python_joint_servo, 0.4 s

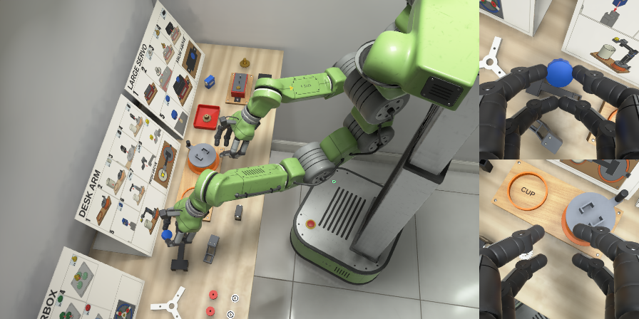R joints -57 10 49 51 150 90 -112, 439 324 150, 35 44 -83, 79 -62 1, 29, tips 18 -22 146, 18 22 147, -18 22 146, -18 -22 147. L joints 55 -9 59 65 153 101 -128, 415 639 154, 37 39 -85, 73 -68 0, 23, tips 18 20 146, 18 -19 146, -18 -7 142, -18 7 142. Torso joints 728. Base. Camera 14 884 1276, 28 -42 -86, -86 -51 -3
right.servo_j([-0.987, 0.173, 0.848, 0.891, 2.624, 1.575, -1.960])
right.gripper.move(0.029)
right.move_thumb(0.018, -0.022, 0.146)
right.move_index(0.018, 0.022, 0.147)
right.move_middle(-0.018, 0.022, 0.146)
right.move_ring(-0.018, -0.022, 0.147)
left.servo_j([0.955, -0.150, 1.037, 1.129, 2.675, 1.757, -2.238])
left.gripper.move(0.023)
left.move_thumb(0.018, 0.020, 0.146)
left.move_index(0.018, -0.019, 0.146)
left.move_middle(-0.018, -0.007, 0.142)
left.move_ring(-0.018, 0.007, 0.142)
torso.move(0.728)
base.move(0.000, 0.000, 0.000)

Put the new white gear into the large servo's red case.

right.servo_j([-1.090, 0.190, 0.778, 0.876, 2.684, 1.469, -1.954])
right.move_middle(-0.018, 0.023, 0.146)
left.servo_j([0.954, -0.150, 1.037, 1.130, 2.674, 1.757, -2.237])
left.gripper.move(0.008)
left.move_thumb(0.018, 0.008, 0.142)
left.move_index(0.020, -0.003, 0.140)
left.move_middle(-0.018, -0.005, 0.142)
left.move_ring(-0.018, 0.004, 0.142)
